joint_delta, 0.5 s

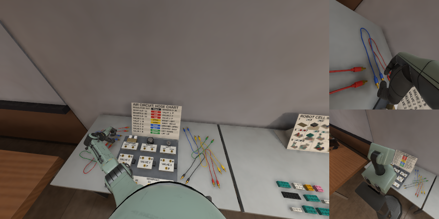R joints -51 36 51 -41 -65 33, 616 452 49, 19 -36 -91, 93 36 5, 11, tips 22 35 129, 24 78 130, 8 52 90, -13 48 80. Torso joints 755. Base. Head 3 44. Camera 112 5 889, 72 4 -70, 5 -100 0

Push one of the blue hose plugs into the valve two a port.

R516514400475581545501t500499500i500500500m500500500r500500500
